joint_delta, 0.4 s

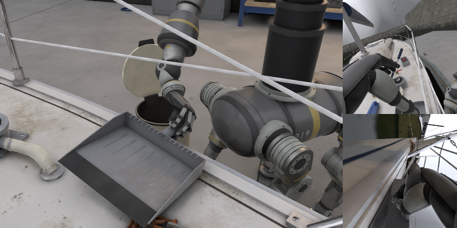R joints 37 3 -66 37 -40 34 -11, 491 106 41, 66 48 -57, -55 83 7, 0, tips 13 33 102, 16 40 103, 5 45 103, -10 51 101, -26 43 92. L joints 22 37 17 116 93 -88 -14, 485 244 482, -6 -54 -84, -71 61 -35, 81, tips 13 10 103, 18 -89 104, 3 -89 105, -11 -90 102, -24 -88 86. Torso joints 238. Camera 796 717 527, -37 -77 -52, -90 43 0

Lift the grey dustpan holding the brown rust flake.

R524418545315522584412500t500520491i500487493m500495497r500496499l507498499 L500500500501500500501500
